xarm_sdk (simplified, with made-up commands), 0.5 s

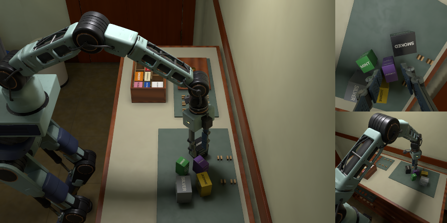R 659 -139 126, 7 -9 -99, 78 62 0, 45. Base. Camera 528 -906 1077, 1 71 -71, 100 -1 1
arm.set_servo_cartesian([658.6, -139.4, 125.9, -179.9, 6.7, 128.4])
arm.set_gripper_position(279)
base.move(0.0, 0.0, 0.0)

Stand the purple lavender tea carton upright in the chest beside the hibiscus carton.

arm.set_servo_cartesian([667.2, -163.0, 110.6, -180.0, 7.3, 127.6])
base.move(-0.2, 0.1, 0.0)
